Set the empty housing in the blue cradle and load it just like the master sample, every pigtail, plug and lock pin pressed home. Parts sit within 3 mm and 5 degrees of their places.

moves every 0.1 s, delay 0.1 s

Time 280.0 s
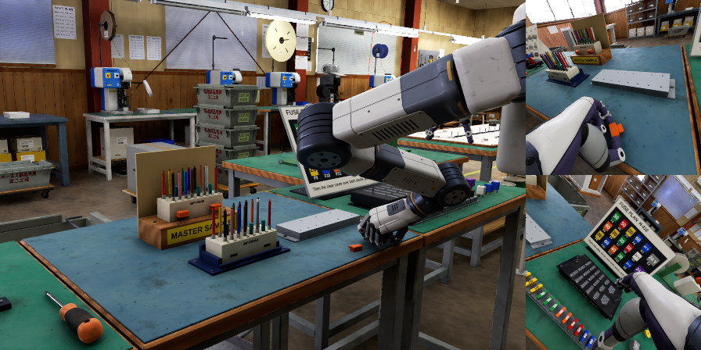C512 R636543594500600500419500559096t515488623i521606624m504606625r487607622l472604602e698434546 L569596514498590543600505494011t518472606i519436608m506456569r490460561l479460556e527528458

Lm500500497r500500497l500500498
Lm500500497l500500498
L499495500m500500497r500499497l500499498
L499485500
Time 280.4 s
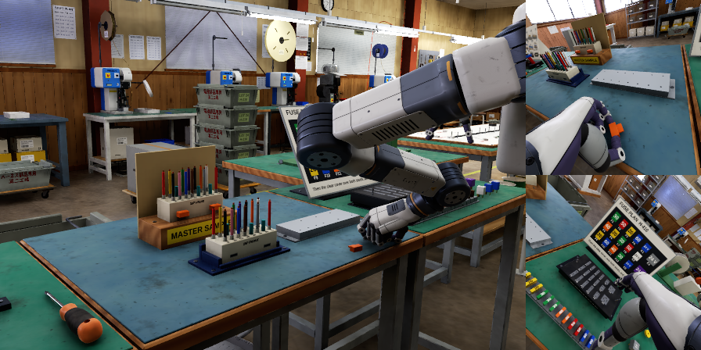C512 R636543594500600500419500559096t515488623i521606624m504606625r487607622l472604602e698434546 L569596514498590542600505495011t518472606i518435608m506456566r491460559l479460553e527528458

L491481496500497500500t499493496i501510495m500499498l500499498
L479485489500492500500t499497498i501506497m500499498r499499498
L465493481500487499500t499498498i501505497
L454498475500483499500i501505498r499499499l500499499e479489472
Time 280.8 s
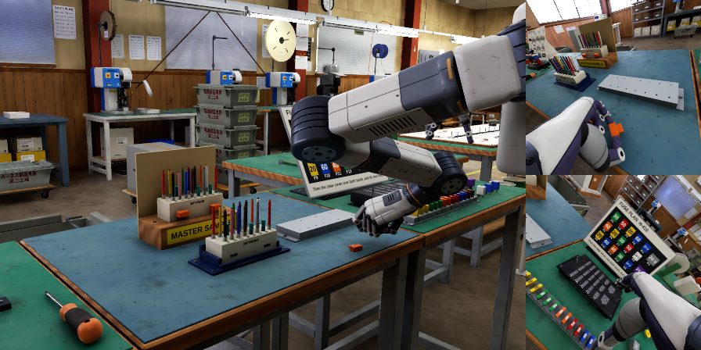C512 R636543594500600500419500559096t515488623i521606624m504606625r487607622l472604602e698434546 L562590510494591542600505504012t518472606i518435607m506455563r490458556l478459551e522524453

L448501472500480499500r500498499e478476477
L445502472501479500500e480465484
L446502472500479500500t499497498i501506497r500499500e482467482
L445501472500479499500t499496498i501507497e483477472
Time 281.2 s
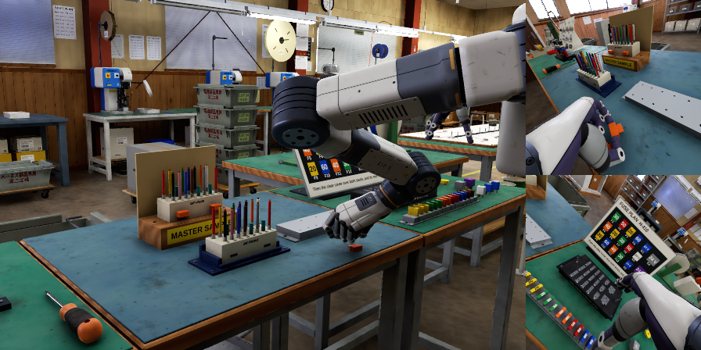C512 R636543594500600500419500559096t515488623i521606624m504606625r487607622l472604602e698434545 L540590499484590540595504531012t518472606i518435607m506455563r490457555l478458551e514513445

L446501472500479499500t500497498i501506497
L446502472500480499500t500498499i501505498
L449502474500481499500
L455501476500483500500
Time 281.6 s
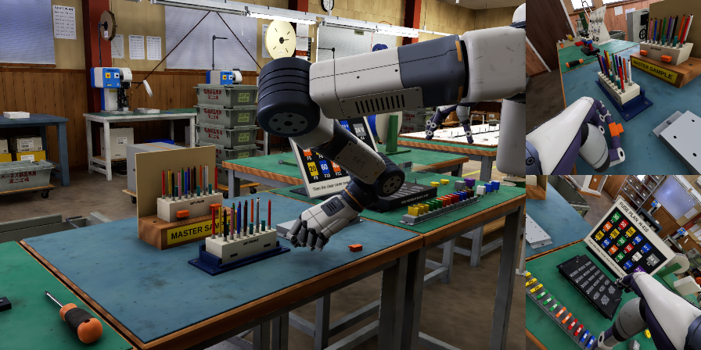C512 R635543594500600500419500559096t515488623i521606624m504606625r487607622l472604602e698434546 L519591487475591534583502555012t518472606i518435607m506455563r490457556l478458551e509509430

L465501482500486500500t499498498
L476501487499490500500
L485500493500494500500
hold
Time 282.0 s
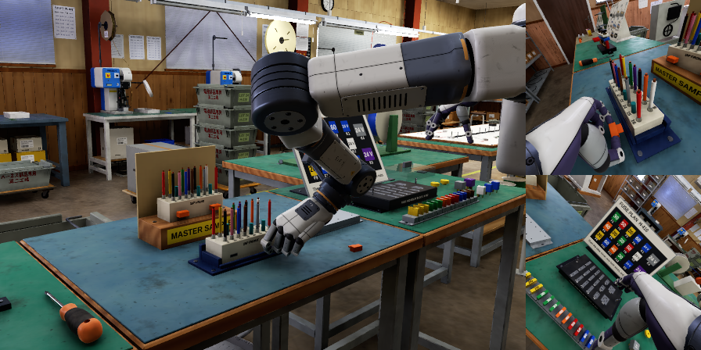C512 R636543594500600500419500559096t515488623i521606624m504606625r487607622l472604602e698434546 L508591482471591530574502567012t517472606i518435607m506455563r490457556l478458551e507508424

hold
hold
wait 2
L499501502499500500500t500497498i501507497
L497501504499499500500t500494497i501509496
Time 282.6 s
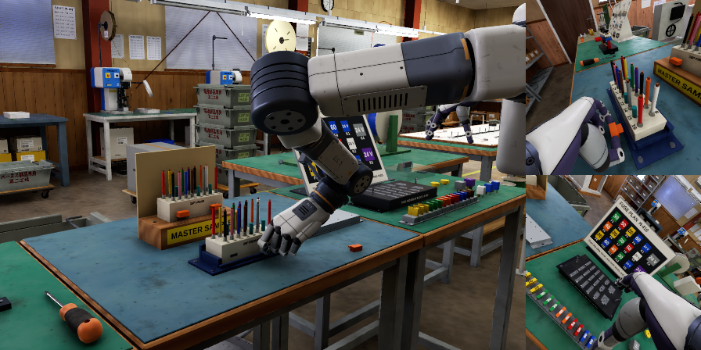C512 R636543594500600500419500559096t515488623i521606624m504606625r487607622l472604602e698434546 L507591482470590530574502568012t517472606i518435607m506455563r490457556l478458551e507508423

L497500505
L497500504t501491497i502512496
L497500504
L496500504
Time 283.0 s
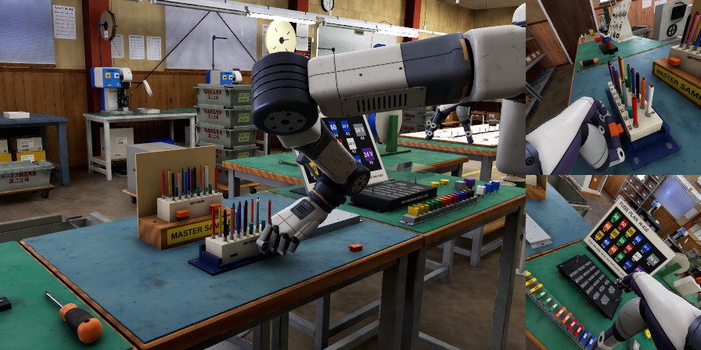C512 R636543594500600500419500559096t515488623i521606624m504606625r487607622l472604602e698434546 L506591483470591529573503568012t518472607i518436608m506455563r490457556l478458551e507508425

L496499505500498500500
L496499505500496500500
L496500506500496500500t501490495i502512494
L495500506t502487494i502514493
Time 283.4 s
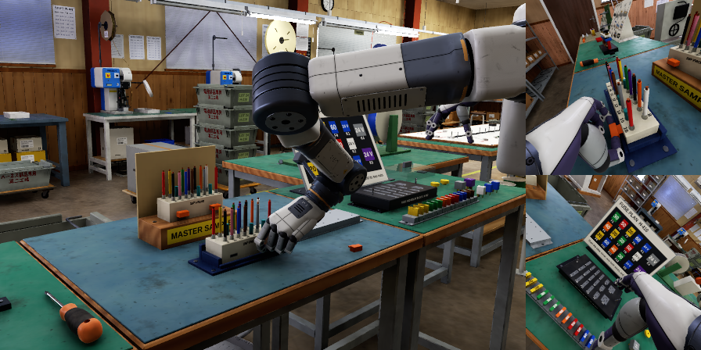C512 R636543594500600500419500559096t515488623i521606624m504606625r487607622l472604602e698434546 L505591484469591528571503571012t516472607i518436608m506455563r490457556l478458551e508509427

L496500505501499500500t502485493i502516491
Lt503483492i503518490
Lt503481490i504520488
Lt504479489i505522486
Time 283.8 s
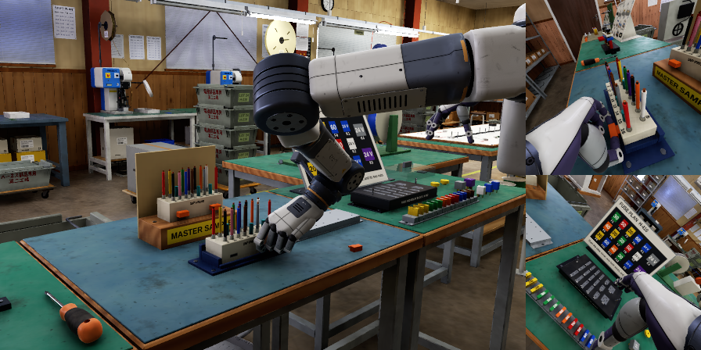C512 R636543594500600500419500559096t515488623i521606624m504606625r487607622l472604602e698434546 L505591485469591528570502571012t516472607i517435608m506455563r490457556l478458551e508509427

hold
L498500503500501500500t502489495i501512494
L498500501500504500500t501500500i500501500
L498501500500505500500t500502500i500498500
